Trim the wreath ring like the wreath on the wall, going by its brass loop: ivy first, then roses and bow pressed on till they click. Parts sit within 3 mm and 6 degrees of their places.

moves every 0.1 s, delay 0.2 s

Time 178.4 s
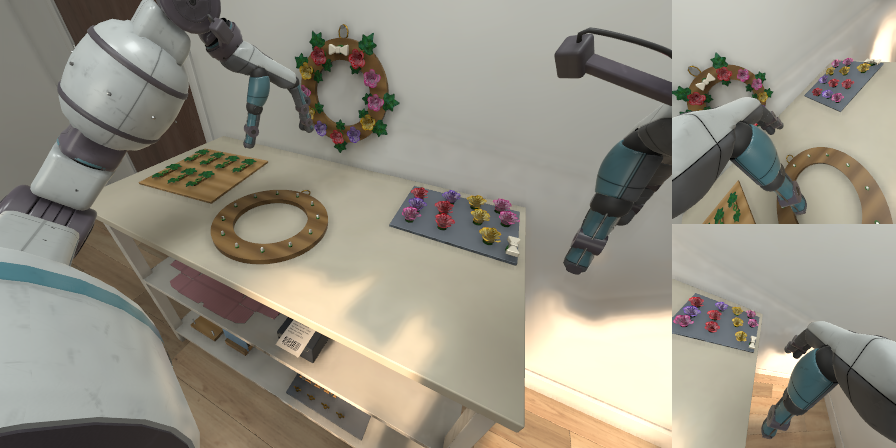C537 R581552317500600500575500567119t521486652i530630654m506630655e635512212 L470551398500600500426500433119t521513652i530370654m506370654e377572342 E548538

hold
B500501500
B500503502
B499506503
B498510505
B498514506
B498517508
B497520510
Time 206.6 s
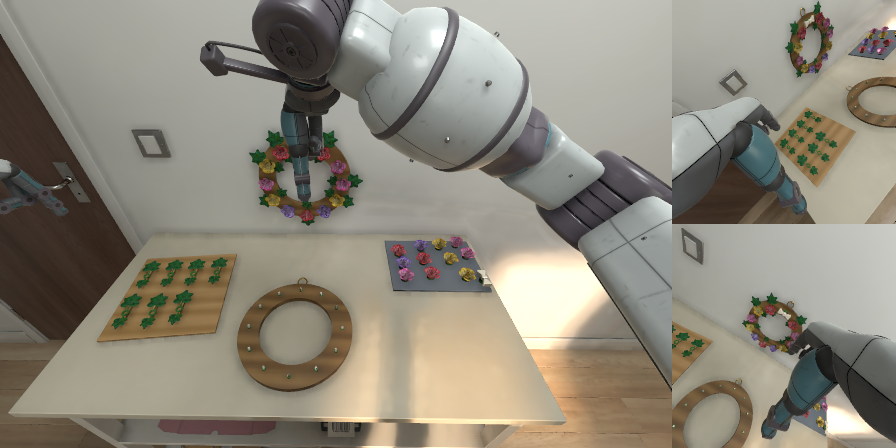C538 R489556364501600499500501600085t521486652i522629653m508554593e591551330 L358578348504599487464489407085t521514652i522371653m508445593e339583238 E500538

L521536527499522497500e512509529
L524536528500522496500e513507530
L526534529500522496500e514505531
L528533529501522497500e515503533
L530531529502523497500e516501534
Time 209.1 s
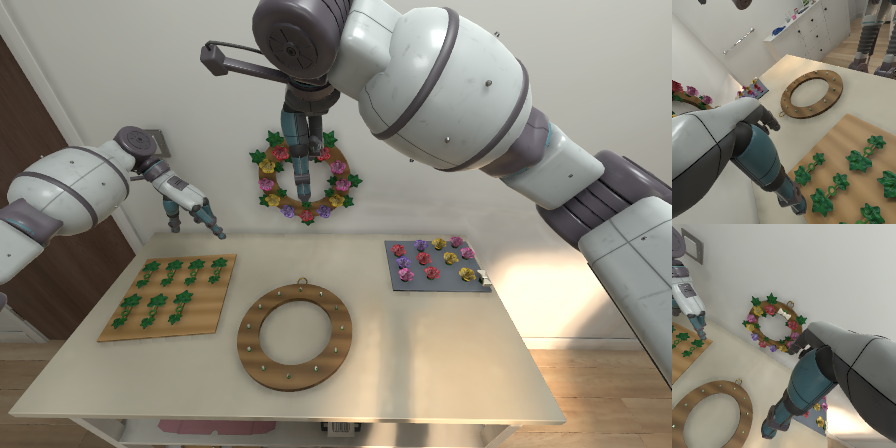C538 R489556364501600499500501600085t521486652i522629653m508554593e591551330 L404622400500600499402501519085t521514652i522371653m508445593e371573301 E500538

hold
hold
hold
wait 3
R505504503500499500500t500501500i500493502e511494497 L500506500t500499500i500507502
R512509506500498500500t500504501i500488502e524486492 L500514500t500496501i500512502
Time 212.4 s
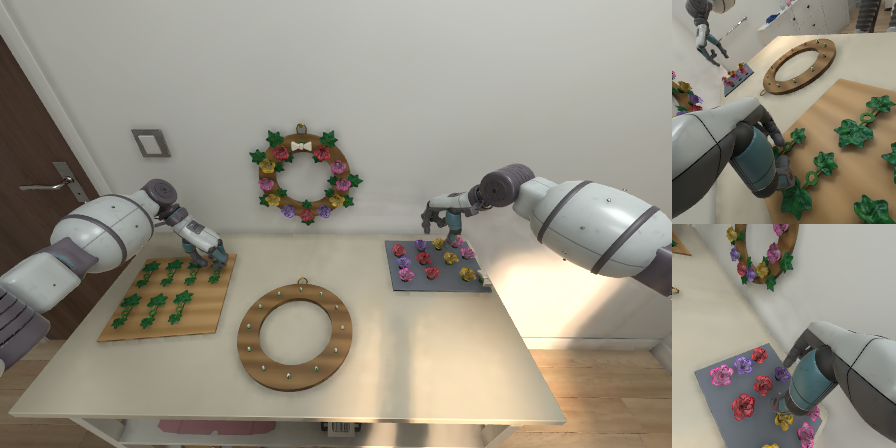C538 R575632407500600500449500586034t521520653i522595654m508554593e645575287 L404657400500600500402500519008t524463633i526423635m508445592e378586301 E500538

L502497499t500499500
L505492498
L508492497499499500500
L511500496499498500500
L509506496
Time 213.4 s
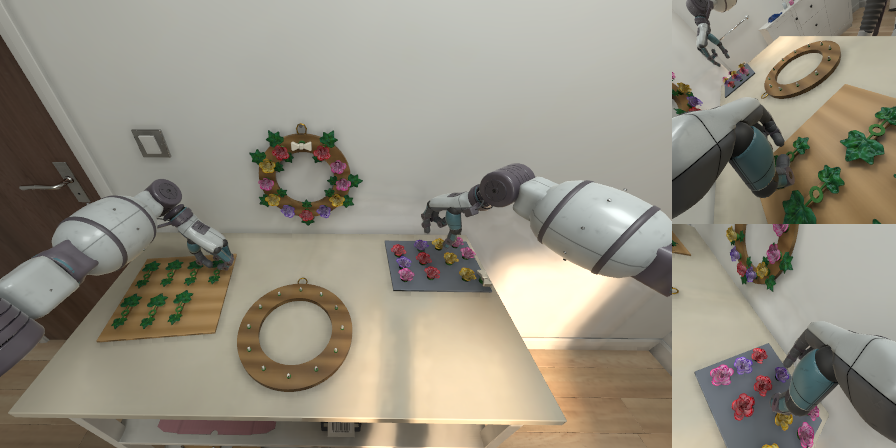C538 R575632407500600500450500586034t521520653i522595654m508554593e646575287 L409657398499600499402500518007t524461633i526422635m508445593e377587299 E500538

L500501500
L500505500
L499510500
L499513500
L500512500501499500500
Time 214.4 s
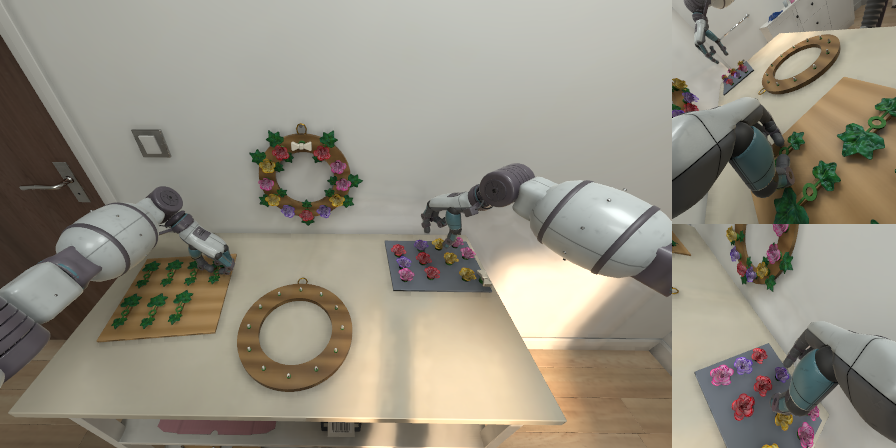C538 R575632407500600500450500586034t521520653i522595654m508554593e645575287 L408662398500600500401500517007t524461633i526422635m508445593e378589299 E500538

Lt500497500i500503500
Lt500496500i500505500
Lt500496500
Lt500497500i501505500
Lt500501500i500501500
Lt500500499i500501499m500500498
Lt500498499i500502499m500500496
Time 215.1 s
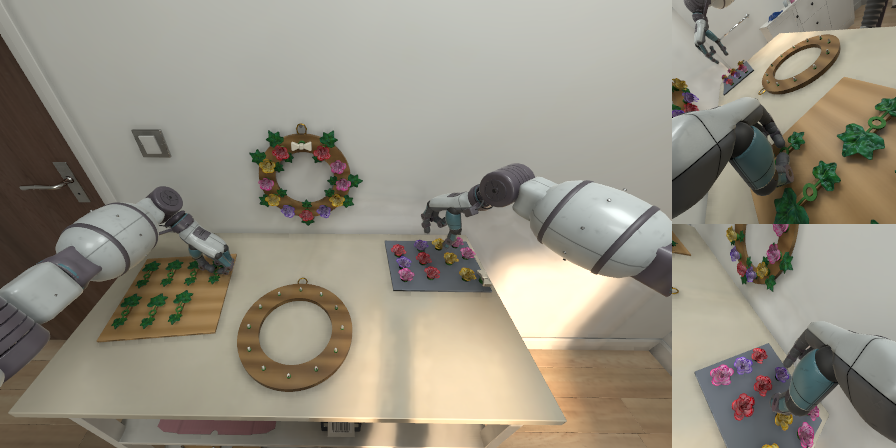C538 R575632407500600500450500586034t521520653i522595654m508554593e645575287 L408662398500600500401500517002t524458634i527426636m508445593e378589299 E500538

hold
Lm500500497
hold
hold
L500494500
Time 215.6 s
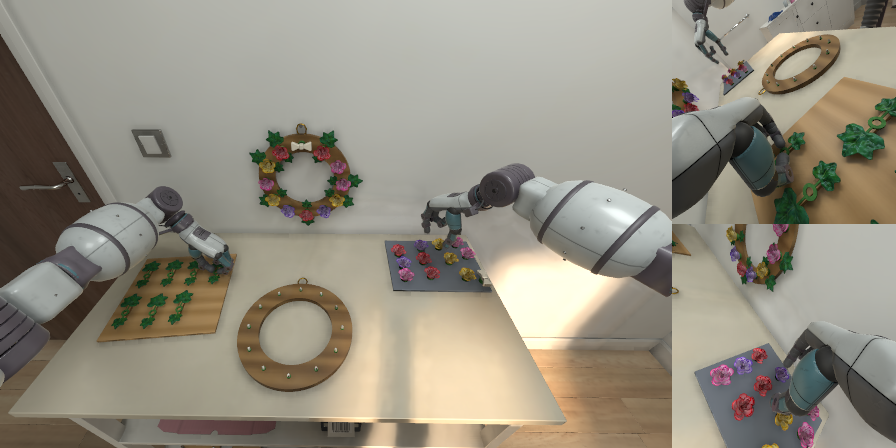C538 R575632407500600500450500586034t521520653i522595654m508554593e645575287 L408662398500600500401500517002t524458633i527427636m508445589e378589299 E500538

L502486500
L511475496500497500500e487492493
L523471490500494499500e481493487
L539478483500490499500
L553489477499487499500
L561498474499485500500
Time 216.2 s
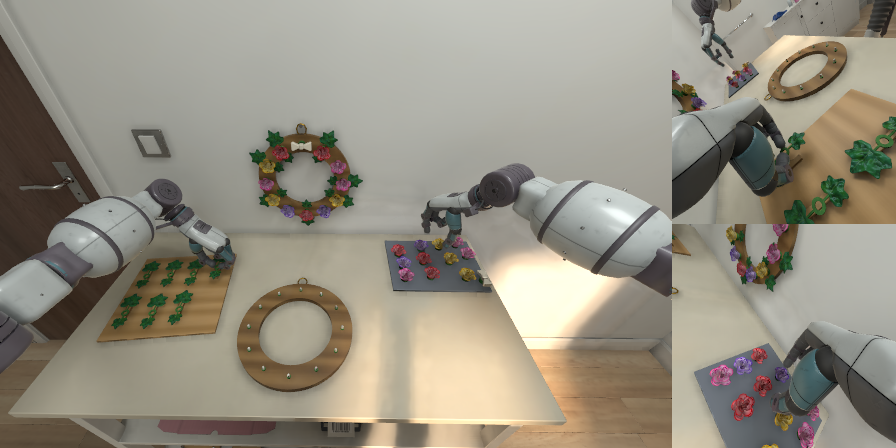C538 R575632407500600500450500586034t521520653i522595654m508554593e645575287 L413653397500600500401500513001t524458633i527427636m508445588e373587296 E500538

L562499474500484499500e487509481
L563500474500484499500e491508485
L561501474500485499500e495508489
L555506477500486499500e500511492
L544512482500488498500e502512494
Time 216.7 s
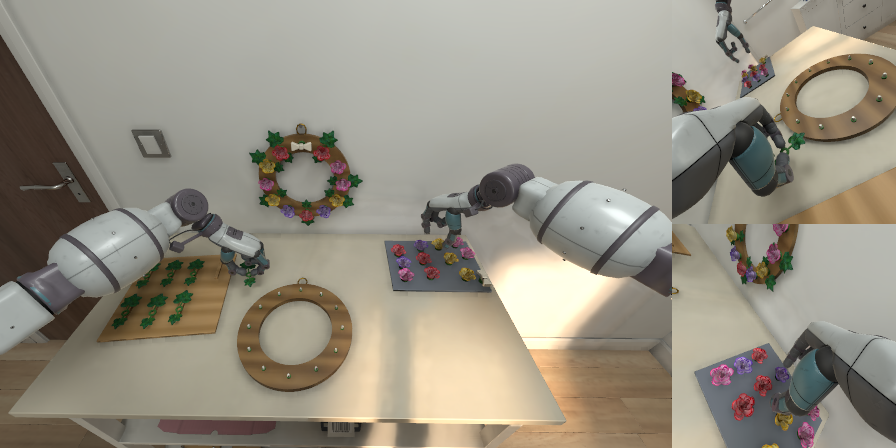C538 R575632407500600500450500586034t521520653i522595654m508554593e645575287 L441651385499600500401499488001t524458633i527427636m508445588e366591286 E500538

L527517489500492498500e503511495
L512517496
L502511499
hold
hold
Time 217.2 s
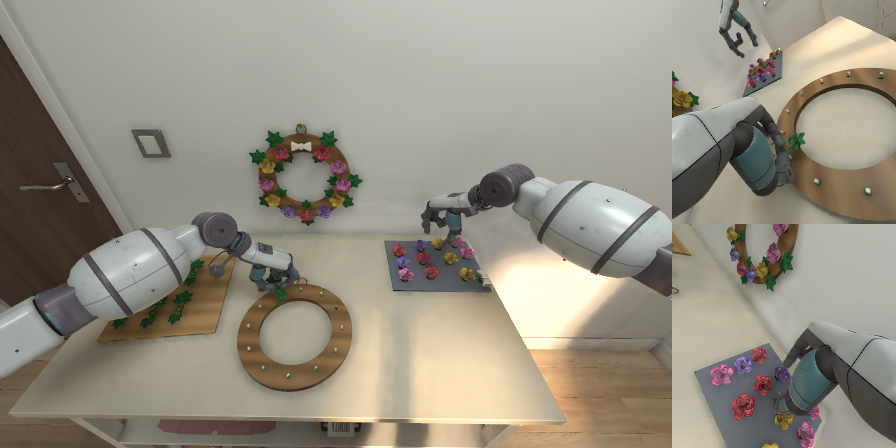C538 R575632407500600500450500586034t521520653i522595654m508554593e645575287 L460656378500600500404500471001t524458633i527427636m508445588e367595284 E500538

hold
hold
L500503502501500501500
L499505503
L499507502
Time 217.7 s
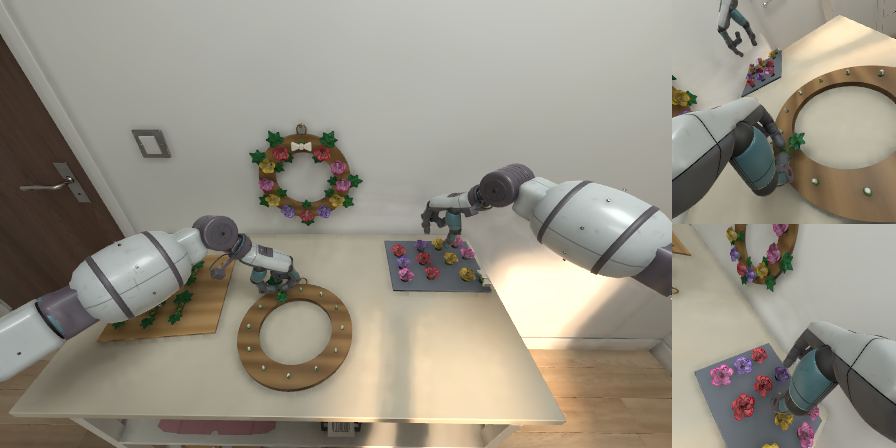C538 R575632407500600500450500586034t521520653i522595654m508554593e645575287 L460657378501600500404501471001t524458633i527427636m508445588e367596284 E500538

L499507501500500501500
L500508500
L500507500
L501505500
hold
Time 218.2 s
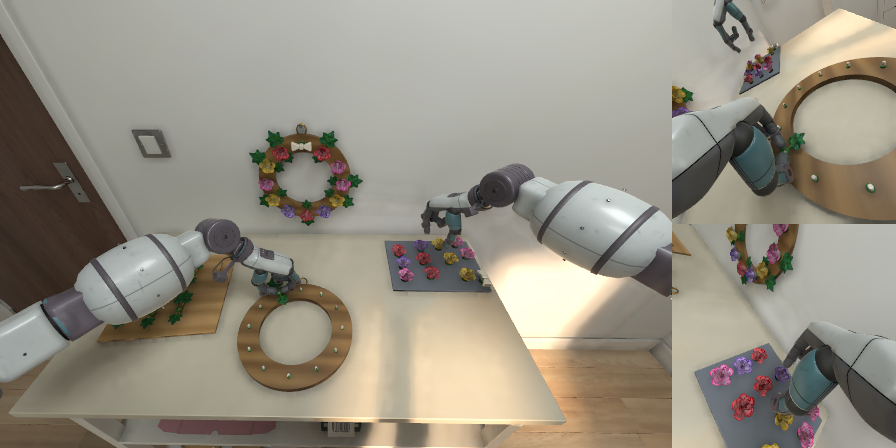C538 R575632407500600500450500586034t521520653i522595654m508554593e645575287 L460661378499600500404499471001t524458633i527427636m508445588e368597284 E500538

L500501501
hold
L498501500
L499500498i500502499
hold
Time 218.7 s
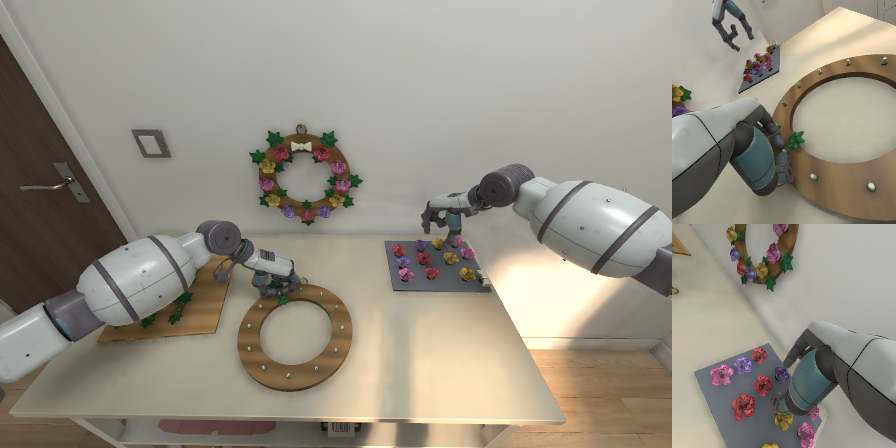C538 R575632407500600500450500586034t521520653i522595654m508554593e645575287 L460662379499600500404499471001t524458633i527428635m508445588e369598284 E500538

L501501499
hold
L501501501
L500500501
hold
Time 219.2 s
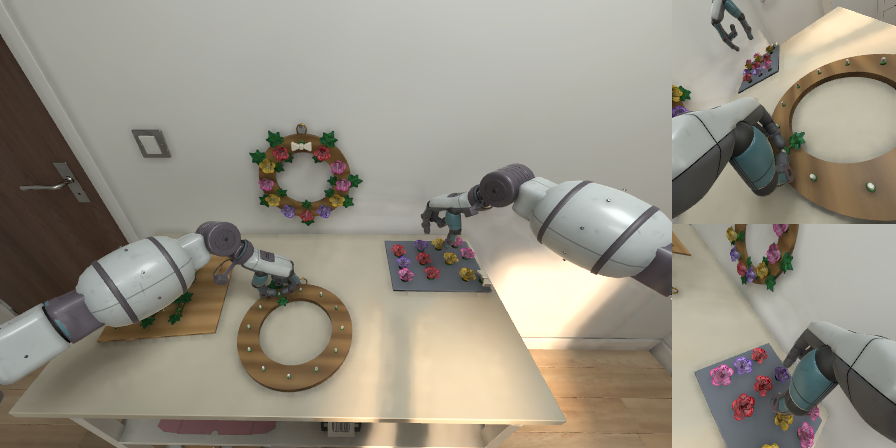C538 R575632407500600500450500586034t521520653i522595654m508554593e645575287 L460662378499600500404499471001t524458633i527428635m508445588e368598284 E500538

hold
Lt500499500i500501500
Lt500501500i500501500
Li500499500
hold
Lt500502500i500497500
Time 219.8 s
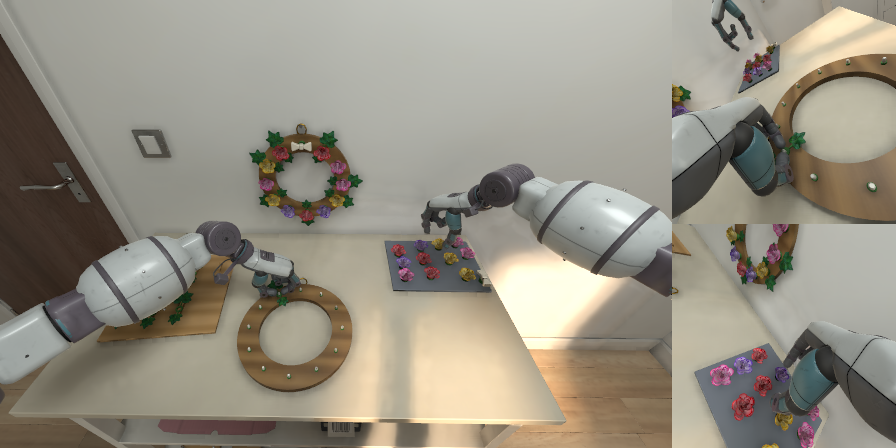C538 R575632407500600500450500586034t521520653i522595654m508554593e645575287 L460662378499600500404499471001t524458634i527428635m508445588e369598284 E500538

Lt500503500i499495500m500500502
Lt500502500m500500503
hold
Lm500500502
Lm500500502
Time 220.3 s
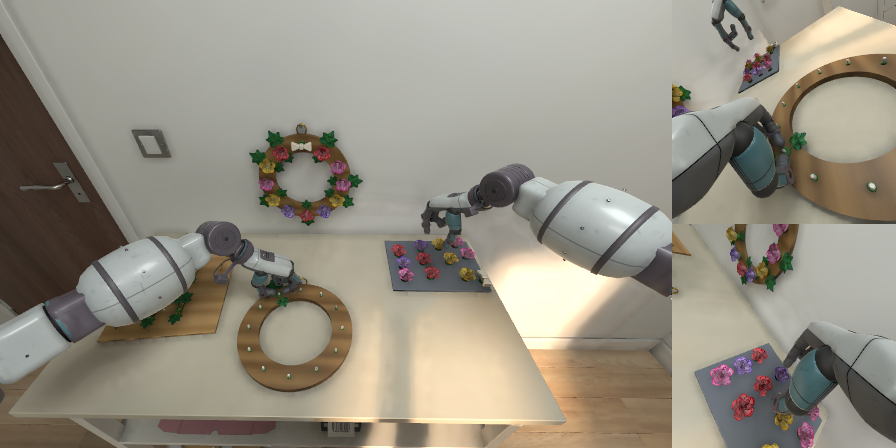C538 R575632407500600500450500586034t521520653i522595654m508554593e645575287 L460662378499600500404499471006t524461633i526423635m508445590e369598284 E500538

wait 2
L499493500
L495485499500501500500
L480480496500504500500
L462483493500508500500
L445489490500512500500
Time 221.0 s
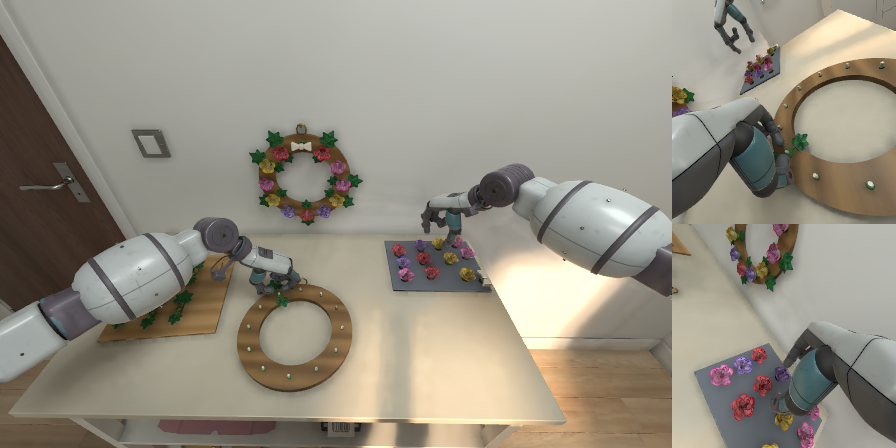C538 R575632407500600500450500586034t521520653i522595654m508554593e645575287 L458658378499600500404499472007t524461633i526422635m508445593e368597284 E500538

L435496488500514499500e476484481
L430500487499515500500e477484480
L429500487499514500500e480485482
L430500487499515500500e484487484
L431501487499515500500e486488487
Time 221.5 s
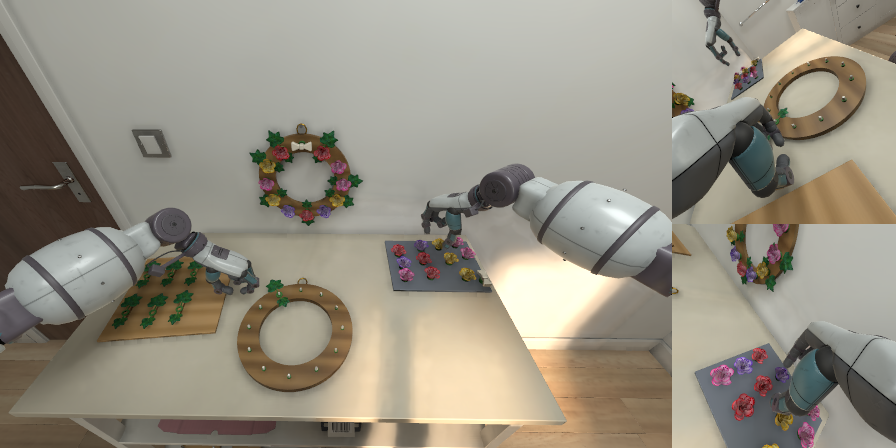C538 R575632407500600500450500586034t521520653i522595654m508554593e646575287 L429654372500600501400500494007t524461633i526422635m508445593e357589275 E500538

L436502488499513501500e490490491
L445503490499511501500e492492493
L462504494499508501500
L477507496499505501500
L490505498
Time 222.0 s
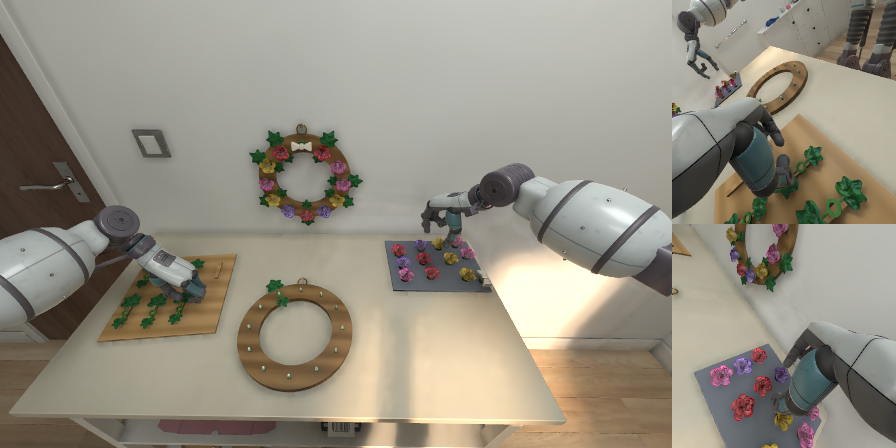C538 R575632407500600500450500586034t521520653i522595654m508554593e646575287 L398655366501600501401500516007t524461633i526422635m508445593e350584268 E500538

hold
hold
hold
L500506500
L500511500
L500514499
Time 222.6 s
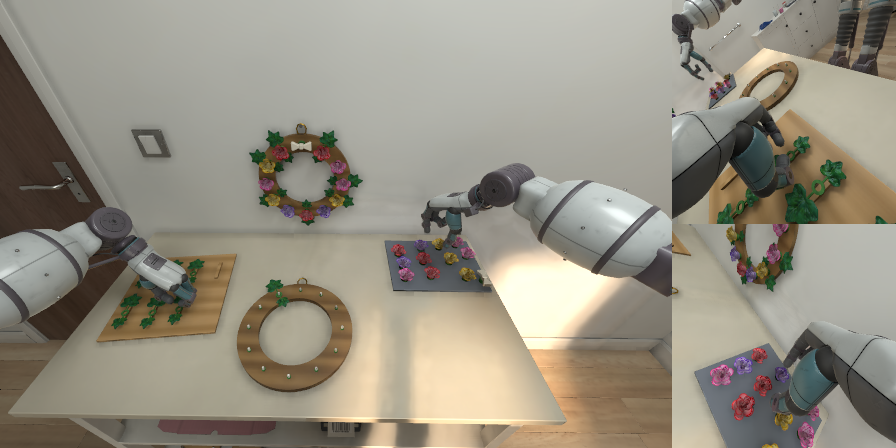C538 R575632407500600500450500586034t521520653i522595654m508554593e645575287 L394656365500600500402500519007t524461633i526422635m508445593e350583268 E500538

L500512499
L500508499500499500500
hold
hold
Lt500498500i500502500
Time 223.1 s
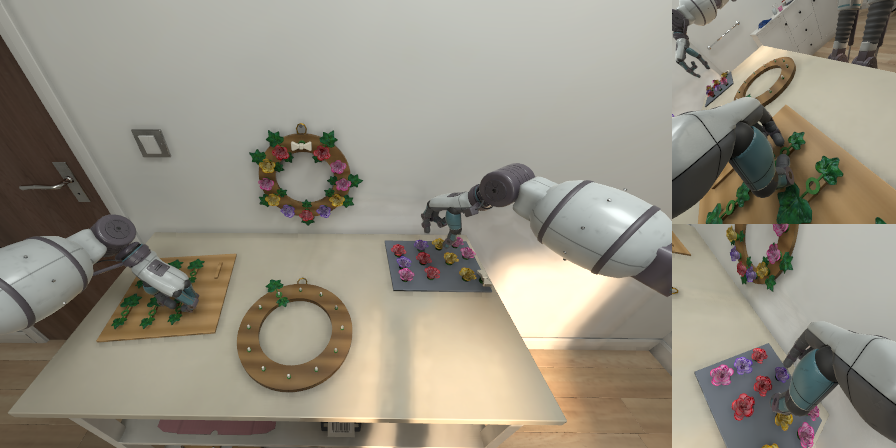C538 R575632407500600500450500586034t521520653i522595654m508554593e645575287 L394662365500600500402500518007t524461633i526422635m508445593e351586268 E500538

Lt500495500i501505500
hold
Lt500496500i501505500
Lt500501499i500501499
Lt500500499i500501499m500500498
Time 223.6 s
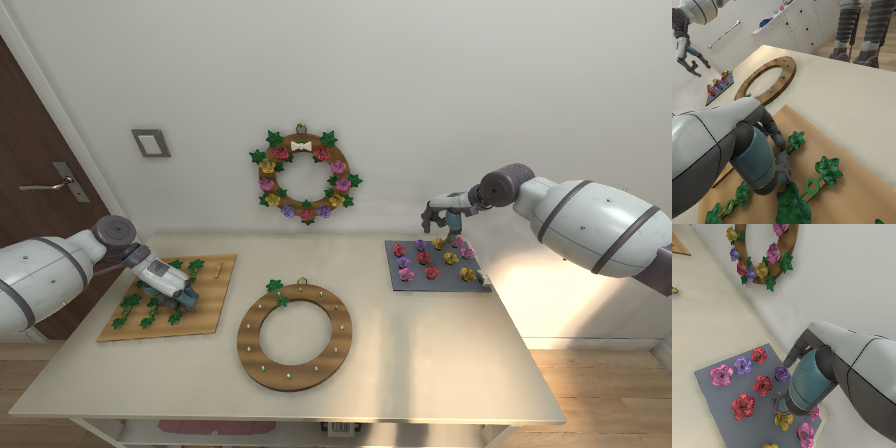C538 R575632407500600500450500586034t521520653i522595654m508554593e645575287 L394662365500600500402500518001t524458634i527426636m508445593e351586267 E500538

Lm500500497
Lt500498499i500502499m500500496
hold
Li500502500
hold
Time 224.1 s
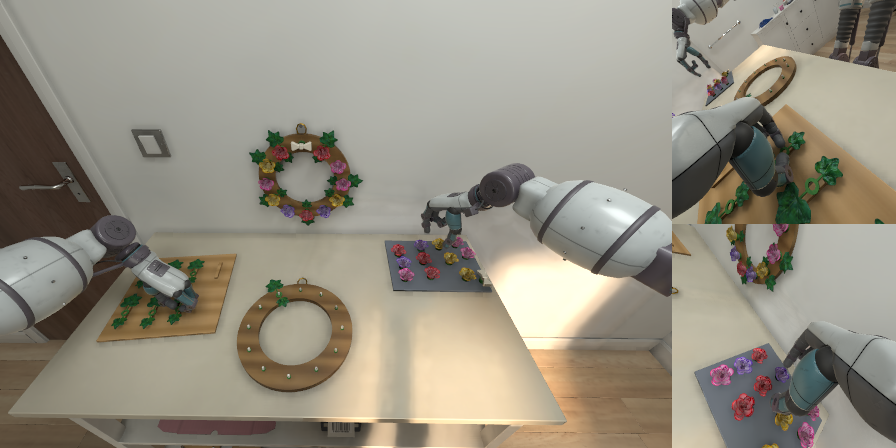C538 R575632407500600500450500586034t521520653i522595654m508554593e645575287 L394662365500600500402500518002t524458633i527427635m508445589e351586267 E500538

hold
L500494500m500500499
L502486500
L511476500500494500500
L523472500500487500500
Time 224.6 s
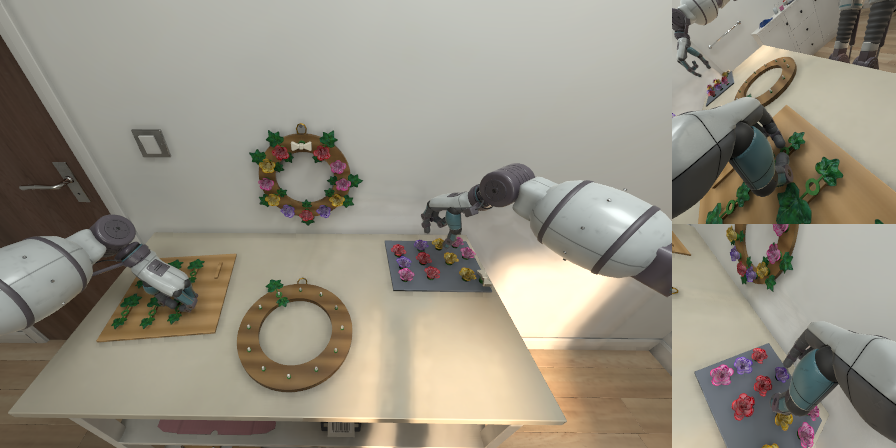C538 R575632407500600500450500586034t521520653i522595654m508554593e646575287 L394660365500600500402500518001t524458633i527427636m508445588e351585267 E500538

L541478501500478500500e491491489
L556489501500472500500e493495490
L565497501500468499500e496500492
L567500501501468499500
L564499502501469499500
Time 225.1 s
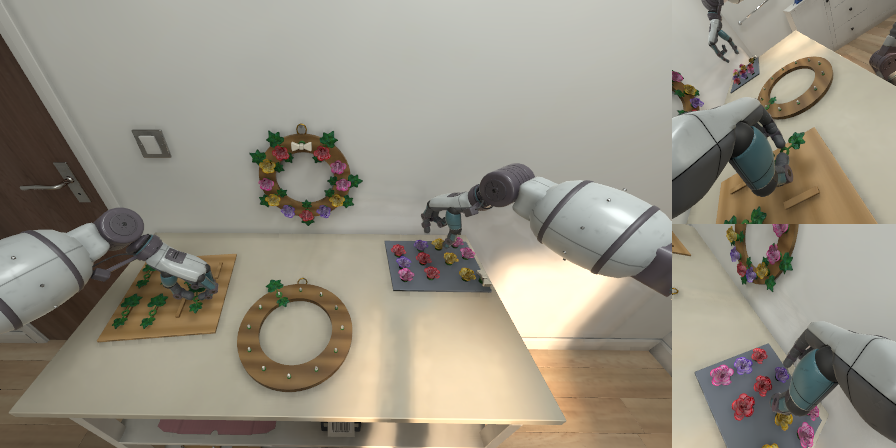C538 R575632407500600500450500586034t521520653i522595654m508554593e645575287 L412651366498600499401498485001t524458633i527427636m508445588e347582264 E500538

L561500502501470499500
L554506502501472499500e513524503
L546512501502475499500e516531502
L531518500501482499500
L515518501501490499500
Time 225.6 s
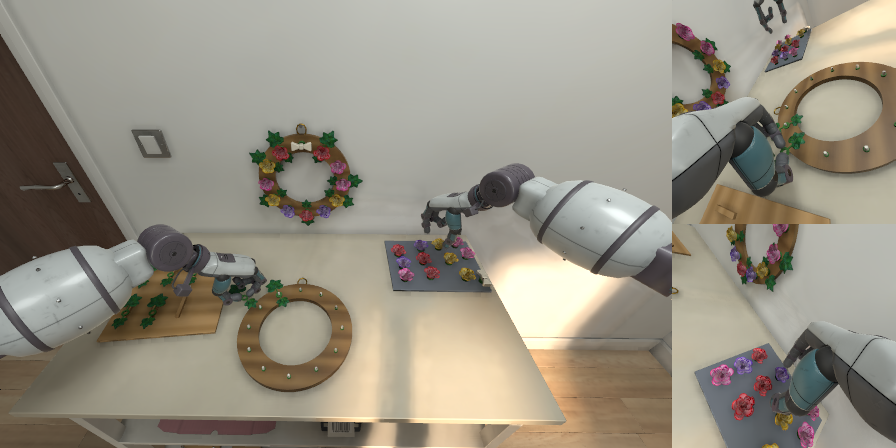C538 R575632407500600500450500586034t521520653i522595654m508554593e645575287 L442652367499600499422498438001t524458633i527427636m508445588e350587265 E500538

L504512501501496500500
L501506500
hold
hold
L500505500501499500500
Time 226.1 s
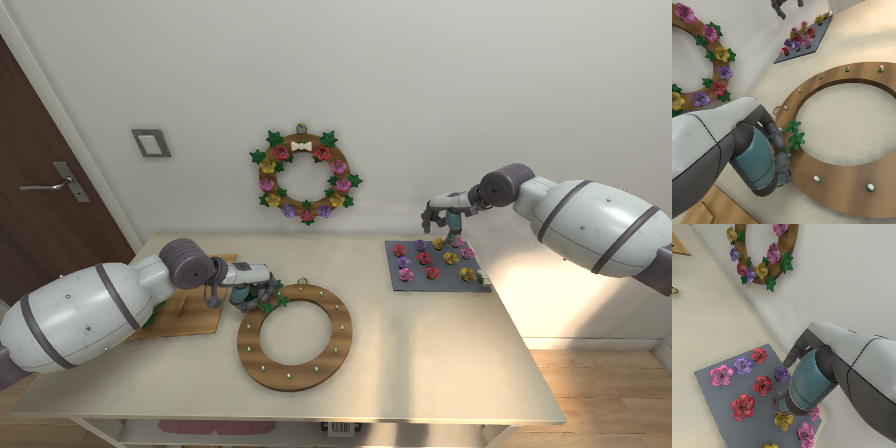C538 R575632407500600500450500586034t521520653i522595654m508554593e646575287 L448658367499600500430499428001t524458633i527427636m508445588e354595265 E500538

L499509499
L499511499
L500508500
L501505501
L501502501500499500500
L499501501
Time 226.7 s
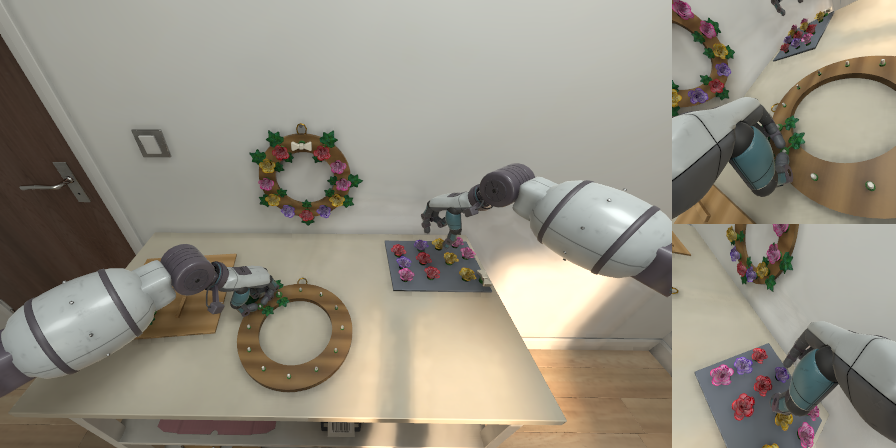C538 R575632407500600500450500586034t521520653i522595654m508554593e646575287 L448661367499600500431500428001t524458633i527427636m508445588e354596264 E500538

hold
L498501499
L499500498
L500500498
L502501499
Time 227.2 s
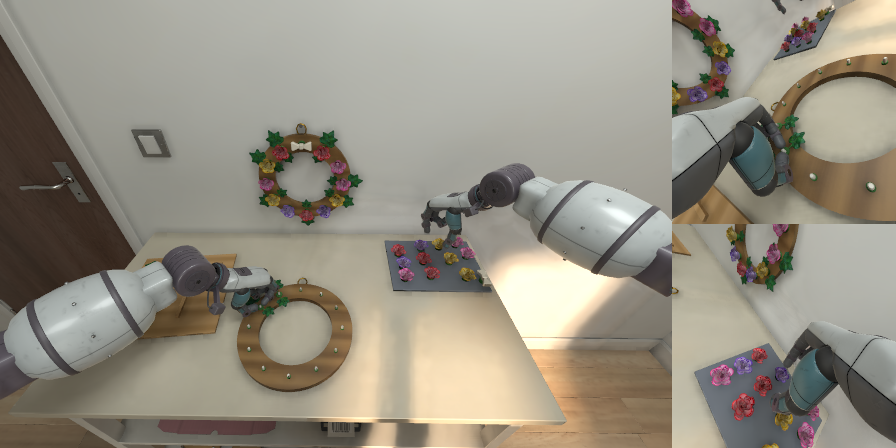C538 R575632407500600500450500586034t521520653i522595654m508554593e645575287 L448662367499600500432500427001t524458633i527427636m508445588e354596264 E500538

L501501500
L500501501
hold
hold
hold
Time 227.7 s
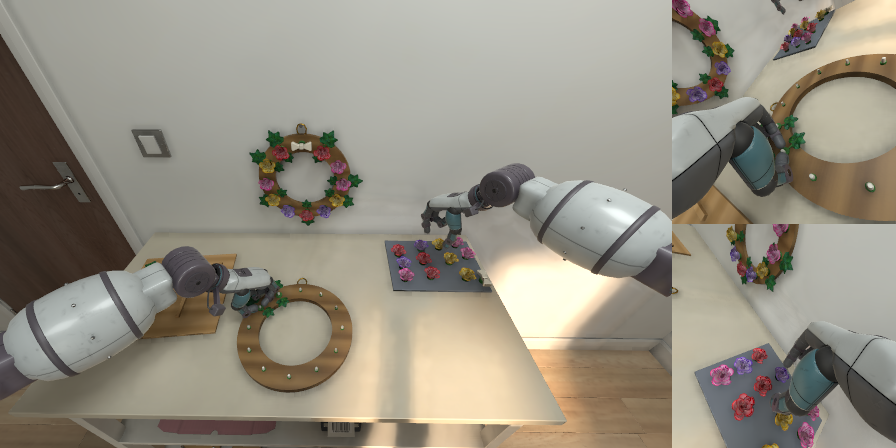C538 R575632407500600500450500586034t521520653i522595654m508554593e645575287 L448662367499600500432500427001t524458633i527428636m508445588e354597264 E500538

Lt500499500
Lt500501500i500500501
Li500499500
Lt500501500
Lt500502500i500498500
Li499497500
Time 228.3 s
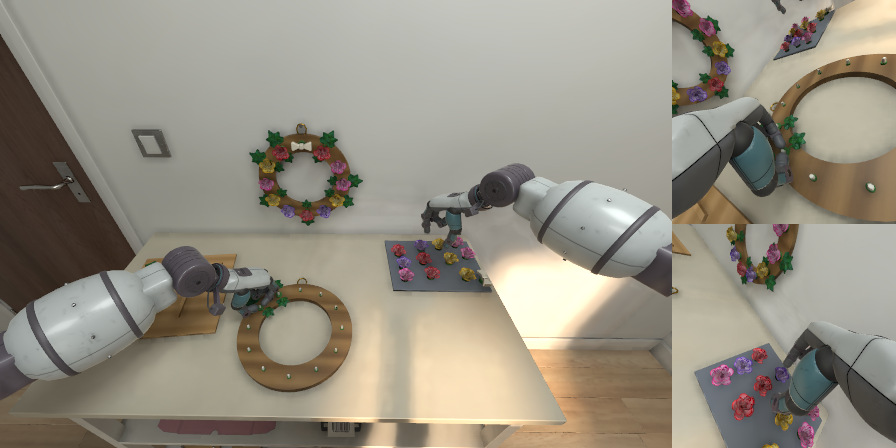C538 R575632407500600500450500586034t521520653i522595654m508554593e645575287 L448662367499600500432500427001t524458633i527428636m508445588e354597264 E500538

Lt500502500i499496500
Li499496501
Li499497501
Li499497501
hold
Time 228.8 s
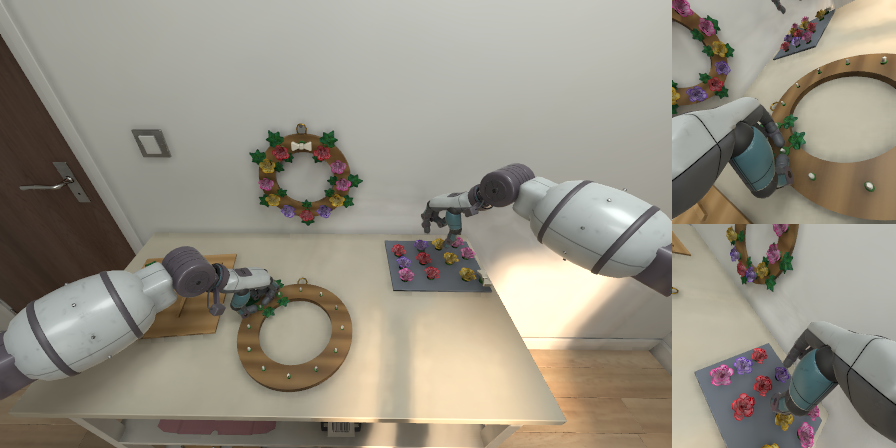C538 R575632407500600500450500586034t521520653i522595654m508554593e645575287 L448662367499600500432500427005t523460633i526424635m508445588e354597264 E500538

hold
hold
hold
L500495500
L497488500500502500500
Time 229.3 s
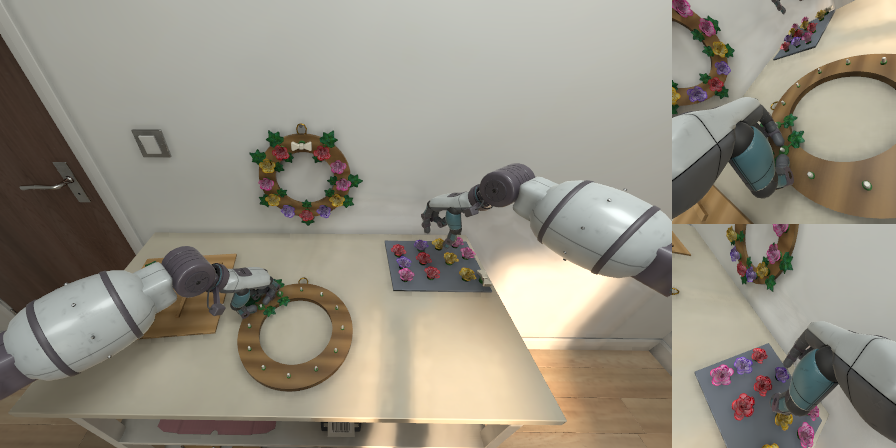C538 R575632407500600500450500586034t521520653i522595654m508554593e645575287 L448662367500600500432500427007t523461633i526422635m508445588e354597264 E500538

L485481500500506500500m500500501
L471481499500512500500i500501499m500500503
L454487497500519500500m500500504
L442495497499524499500t501500500
L435499497499526499500m500500502
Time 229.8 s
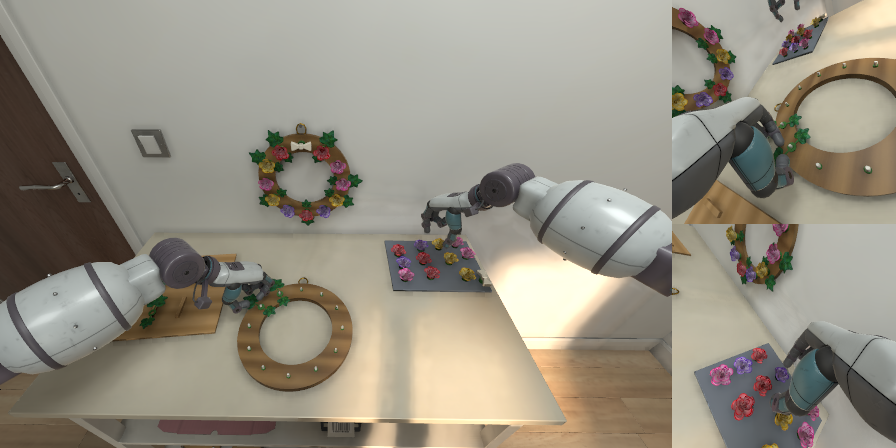C538 R575632407500600500450500586034t521520653i522595654m508554593e645575287 L442656366499600501426500433007t523461633i526422636m508446589e351591262 E500538

L435501497499527500500
L435501496499527500500m500500501
L436501496499527500500e499494503
L436500497499527500500e501494508
L437501497499526501500e504495512
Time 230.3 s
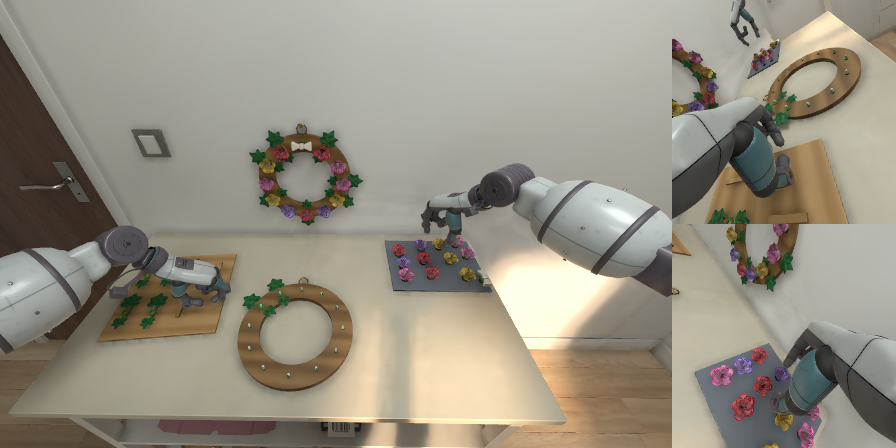C538 R575632407500600500450500586034t521520653i522595654m508554593e646575287 L412655364500600501404500471007t524461633i526422635m508446592e345584257 E500538

L444503497499523501500e505498513
L453503497499520501500
L468506497499514501500
L481506499499508501500
L492506499
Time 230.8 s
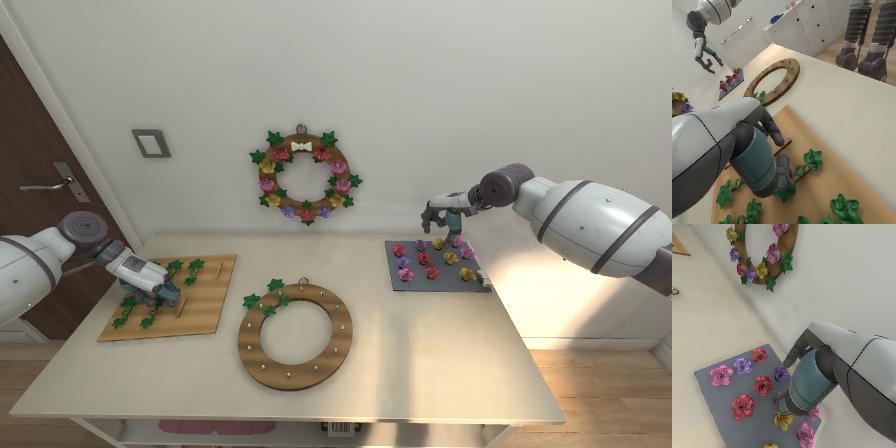C538 R575632407500600500450500586034t521520653i522595654m508554593e646575287 L383655362501600501401501512007t524461633i526422635m508446592e346582262 E500538

hold
hold
hold
L500505500
L500509500500500501500
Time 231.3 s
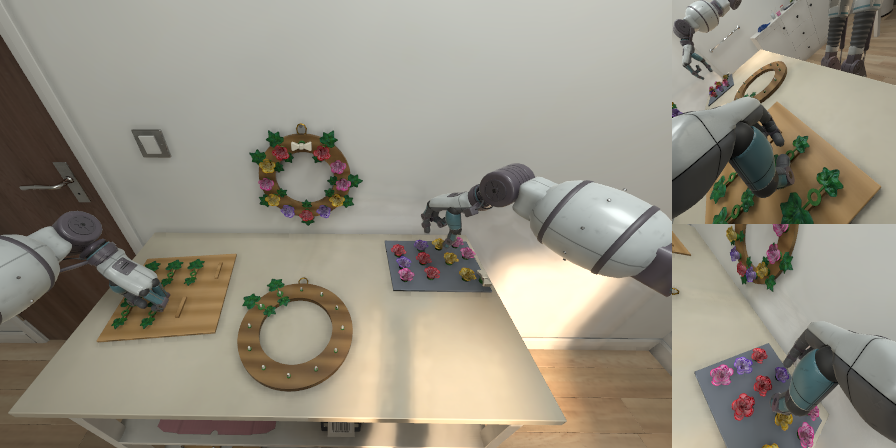C538 R575632407500600500450500586034t521520653i522595654m508554593e645575287 L378657362501600500402501519007t524461633i526422635m508446592e347583264 E500538

L500512499499499501500
L500511499
hold
L500503500
hold
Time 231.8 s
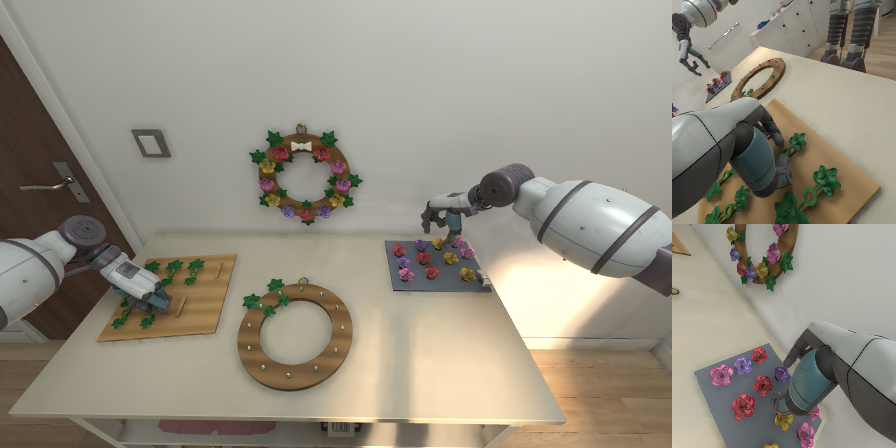C538 R575632407500600500450500586034t521520653i522595654m508554593e645575287 L377661362500600499402500518007t524461633i526422635m508446592e348584264 E500538

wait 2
Lt500497500i500503500
Lt500496500i501505500
Lt500496500
Lt500497500i501505500
Lt500501500i500501500
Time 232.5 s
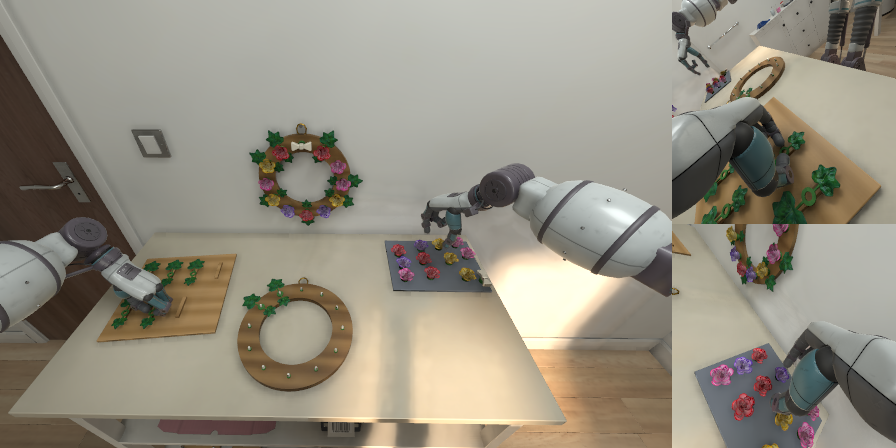C538 R575632407500600500450500586034t521520653i522595654m508554593e645575287 L378662362500600500402500518003t524459633i527425635m508446592e348584264 E500538

Li500501499m500500498
Lt500499499i500502499m500500497
Lm500500497
Lm500500498
Lm500500498
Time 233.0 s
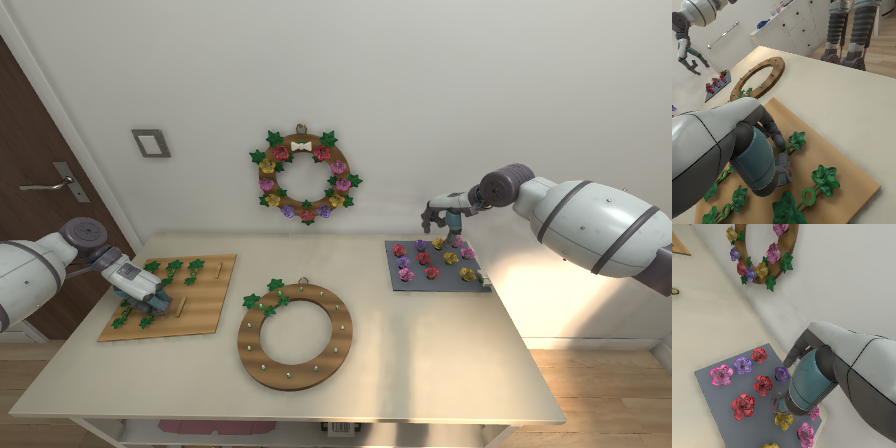C538 R575632407500600500450500586034t521520653i522595654m508554593e645575287 L377662362500600500402500518002t524459633i527427635m508446591e348584264 E500538

hold
L500499500
L500492500
L502484499500498500500
L511475496500490501500
L522473491500480501500
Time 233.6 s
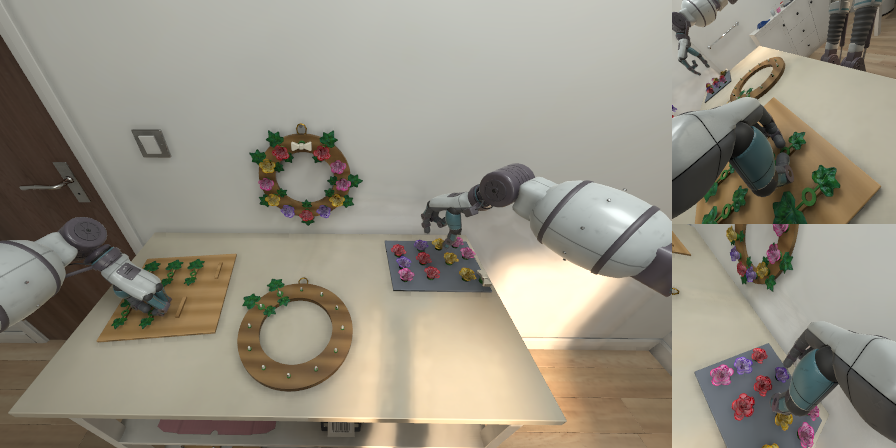C538 R575632407500600500450500586034t521520653i522595654m508554593e645575287 L378661362500600499402500518002t524459633i527427635m508446588e348584264 E500538

L534480487501471500500e478479464
L542489484501466499500e478478461
L546497482501464499500e481478463
L546500482501463499500
L541500484501467498500
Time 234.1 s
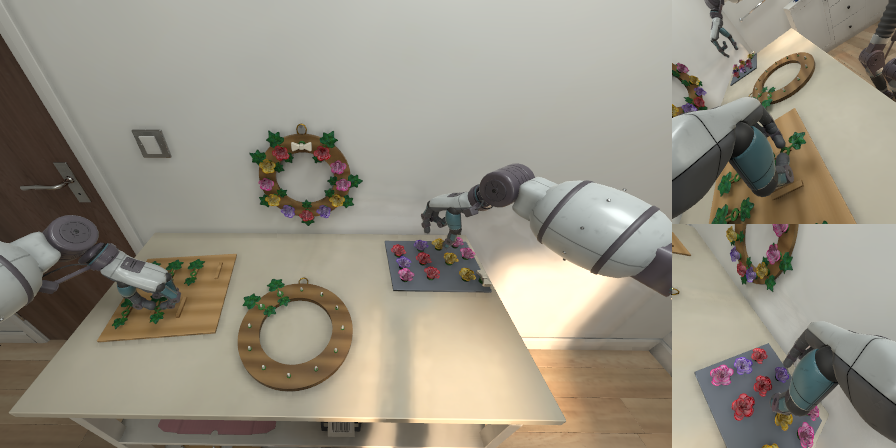C538 R575632407500600500450500586034t521520653i522595654m508554593e645575287 L390651358498600499402497482002t524459633i527428635m508446588e340576251 E500538

L537500485501471498500
L534500487501473499500
L534500487501474499500e498502489
L533500488501474499500e501514490
L534500487501474500500e506528491
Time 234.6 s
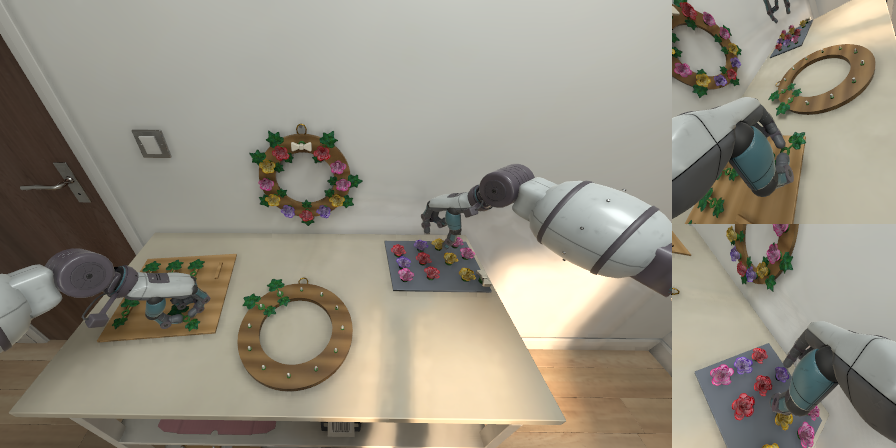C538 R575632407500600500450500586034t521520653i522595654m508554593e645575287 L409651350498600498426497433001t524458633i527428635m508446588e335569240 E500538

L537500486501471500500e511541493
L539500486501468500500e517549498
L542501485501466500500
L544501485501464501500
L544507484501464501500
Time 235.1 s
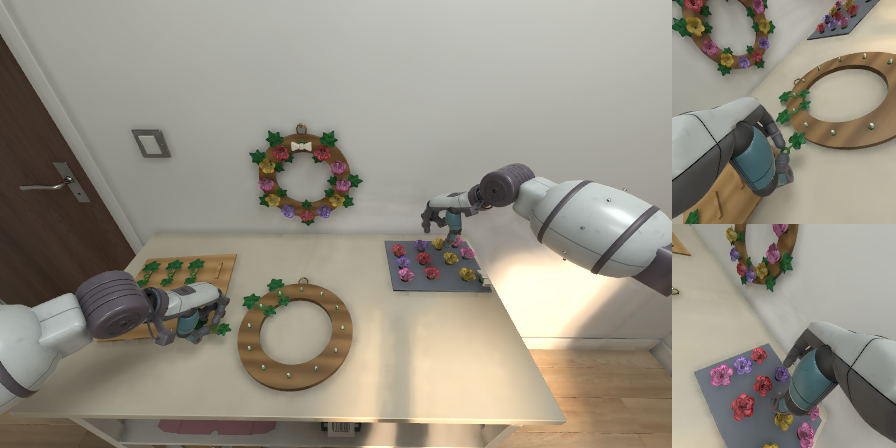C538 R575632407500600500450500586034t521520653i522595654m508554593e645575287 L427651343500600499467498406001t524458633i527428635m508446588e339584237 E500538

L539513485500466501500
L526517490500476502500
L512518495500486502500
L503512499
hold
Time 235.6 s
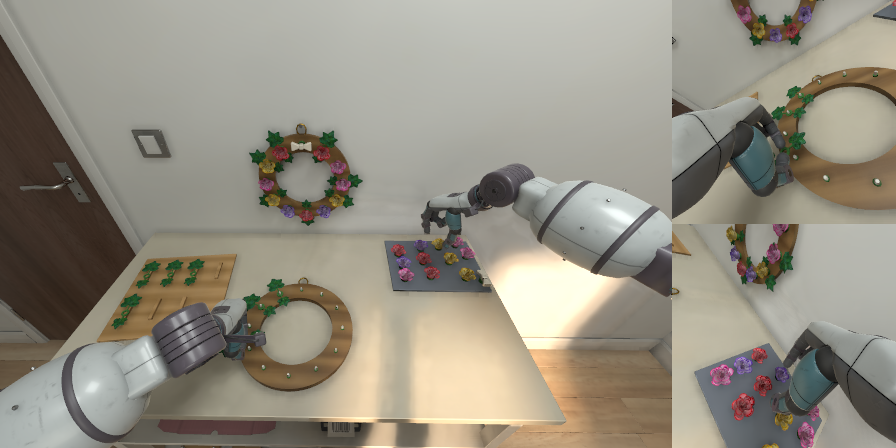C538 R575632407500600500450500586034t521520653i522595654m508554593e645575287 L446655336500600500522500403001t524458633i527428635m508446588e358615243 E500538

hold
hold
hold
L500505500499500500500
L501509499
